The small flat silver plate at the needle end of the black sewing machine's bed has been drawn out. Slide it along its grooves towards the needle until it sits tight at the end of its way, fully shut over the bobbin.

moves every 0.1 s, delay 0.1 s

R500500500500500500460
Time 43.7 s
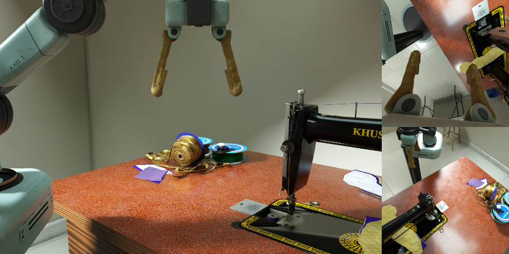C511 R503512380500600500600500506100e460482380

R501502504501503499460
R503504509502509498460
R506509519503518495500
R510516531505529492460
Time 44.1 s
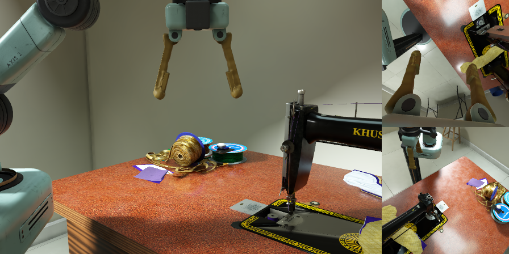C511 R504515384504600502600496493079e456478381

R513521539507537490460
R515525543508542489460
R517528543509545488460
R518530541510545487460
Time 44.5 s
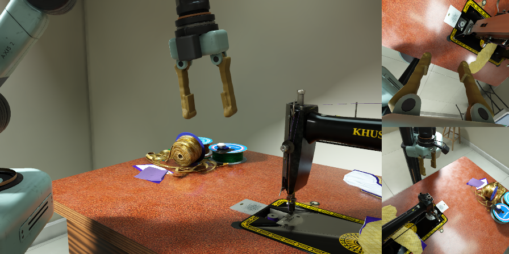C511 R510525402521598504577486437046e449473386

R519532538510545487460
R519535535509545488478
R520538531509545488500
R521542527509545487500
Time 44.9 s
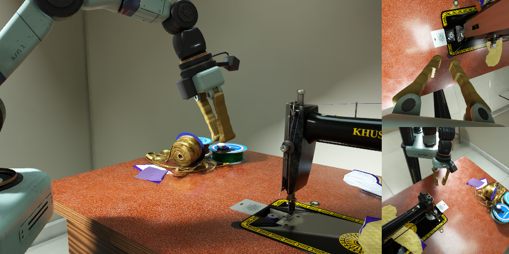C511 R518540416539592496519487403004e451477395

R520542519509541488500
R518541512508535490500
R515534505506525493500
R511524501503513496500
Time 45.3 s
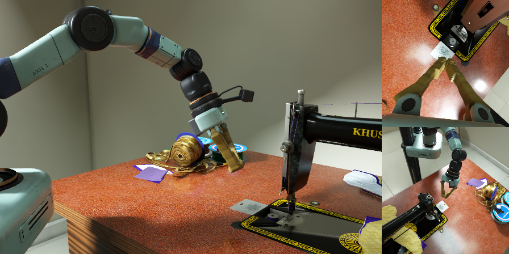C511 R526557422545587483467498405000e459490405

R507515500
R504509499500501499500
R502505499
R501502500
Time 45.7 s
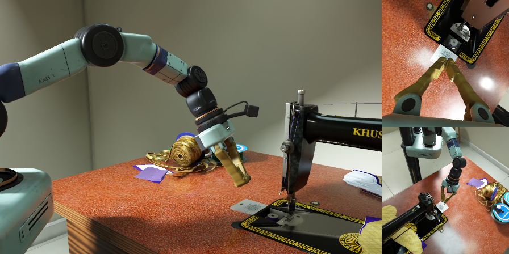C511 R528562422546587481463499407000e461493406

hold
hold
R501505500
R503510500
R504517500
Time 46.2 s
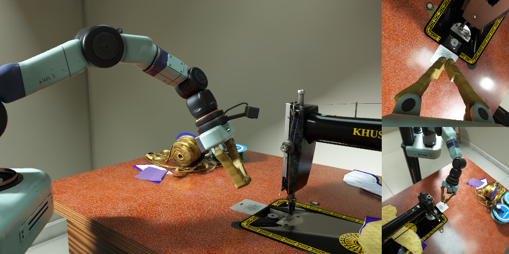C511 R528564422546587481464500407000e461495406

R504521500
R504519500
R503514498
R504508496
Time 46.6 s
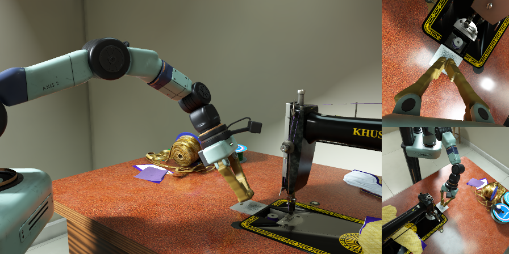C511 R530571422546587481463499407000e464500407

R506505494
R509505492500500500500
R512505490
R514505488
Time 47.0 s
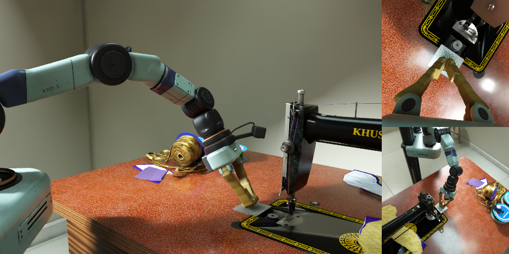C511 R532572420547586482464500407000e465502406

R515505487
R515505487
R514505488
R512505489
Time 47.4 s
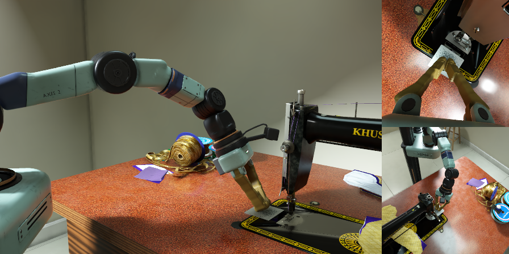C511 R538572414547586482464500407000e468506403

R509504492
R505498496
R502490499
R497484503
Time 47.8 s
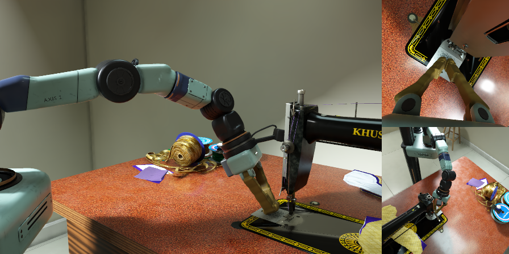C511 R541572412546587482463500407000e469508402

R492484506
R494490505
hold
hold
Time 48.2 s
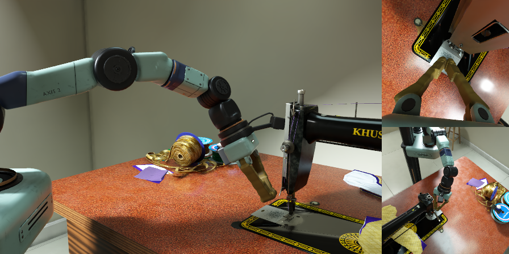C511 R539566413547586482464500407000e467503402

R496496502500500500540
R491489506500500500540
R483480511500500500540
R476472514500500500540
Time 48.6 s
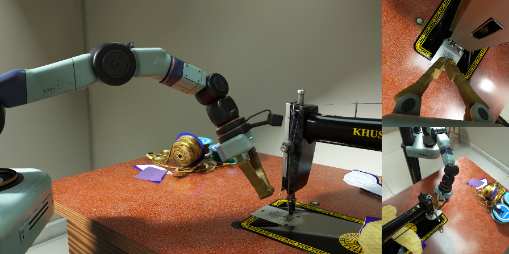C511 R536563415547586482464500407000e464497403

R472468516500500500540
R473469516500500501540
R479477512500500501540
R487486508500500501540
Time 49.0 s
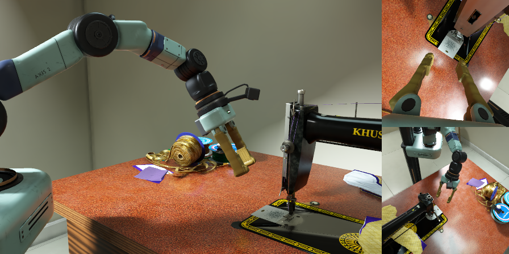C511 R526550422547586482464500407073e456487404

R494494504
hold
hold
R500500500
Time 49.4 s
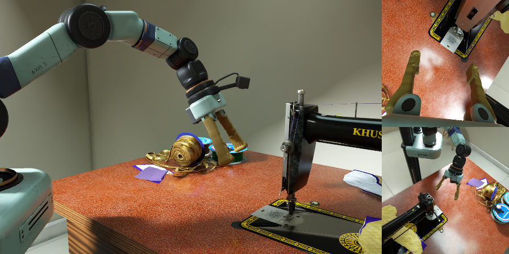C511 R523548423546587482464500407100e455486405

hold
hold
hold
hold
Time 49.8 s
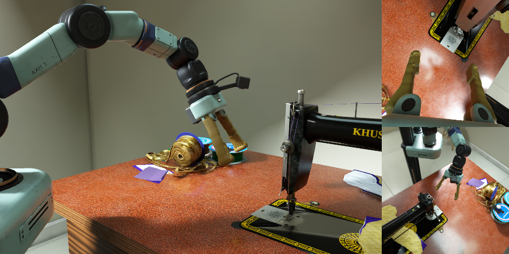C511 R523548423546587482464500407100e455486405

hold
hold
hold
hold
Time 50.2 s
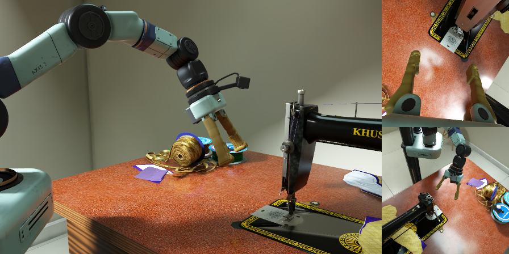C511 R523548423546587482464500407100e455486405

done
